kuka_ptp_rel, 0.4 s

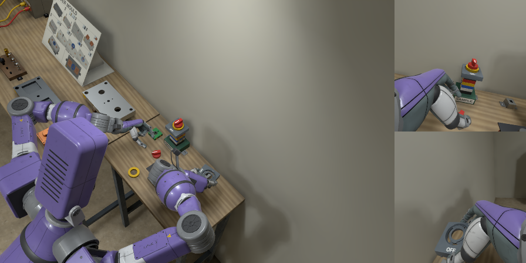R joints 144 25 -115 112 -127 97 1, 605 -112 134, 71 15 -69, 20 -98 0, 48, tips 15 4 125, 15 89 126, 6 44 63, -10 43 56. L joints 118 75 -86 128 53 -45 104, 535 172 121, 24 -66 -71, -94 -34 0, 28, tips 15 -17 124, 15 -76 125, 7 -44 74, -10 -41 66. Torso joints 343. Base. Camera 52 -519 1310, 45 40 -80, 75 -66 9

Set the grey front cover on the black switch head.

R: PTP_REL {A1 3.61, A2 5.22, A3 -0.29, A4 9.42, A5 -4.41, A6 -9.32, A7 -6.97}
R: GRIP(32.6)
L: PTP_REL {A1 -0.14, A2 -0.03, A3 -0.07, A4 -0.04, A5 -0.17, A6 0.09, A7 0.07}
SET_torso({t1 0.9})
